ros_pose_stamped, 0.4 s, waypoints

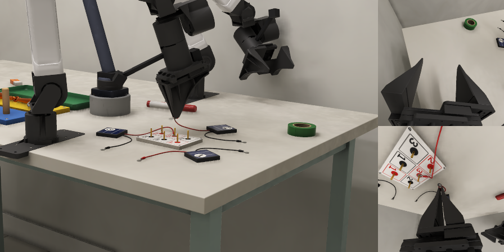R 248 -91 48, 20 27 -94, -85 53 -2, 3. L 301 336 107, 72 -41 -56, -53 -84 -8, 75. Camera 953 -1208 333, -50 83 -23, 85 52 2
right_pose: {position: {x: 0.2479, y: -0.0914, z: 0.0477}, orientation: {x: -0.482, y: 0.860, z: 0.073, w: 0.155}}
right_gripper: {position: 0.0033}
left_pose: {position: {x: 0.3009, y: 0.3362, z: 0.1073}, orientation: {x: 0.842, y: -0.265, z: 0.459, w: 0.096}}
left_gripper: {position: 0.0750}

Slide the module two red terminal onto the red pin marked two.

right_pose: {position: {x: 0.2483, y: -0.1075, z: 0.0497}, orientation: {x: -0.318, y: 0.931, z: 0.050, w: 0.169}}
right_gripper: {position: 0.0000}
left_pose: {position: {x: 0.3009, y: 0.3361, z: 0.1073}, orientation: {x: 0.842, y: -0.265, z: 0.459, w: 0.096}}
